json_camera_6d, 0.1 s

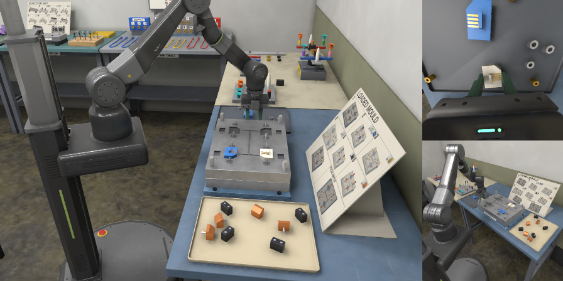R 180 -78 1486, 1 87 49, 100 0 -2, 39. Base. Camera 687, -2 -87 -49
{"arm": {"position": [0.180, -0.078, 1.486], "rotation": [0.021, -0.486, 0.874, 1.000, -0.001, -0.025], "gripper": 0.039}, "base": [0.000, 0.000, 0.000]}

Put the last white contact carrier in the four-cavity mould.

{"arm": {"position": [0.177, -0.096, 1.468], "rotation": [0.022, -0.487, 0.873, 1.000, -0.003, -0.026], "gripper": 0.028}, "base": [0.000, 0.000, 0.000]}
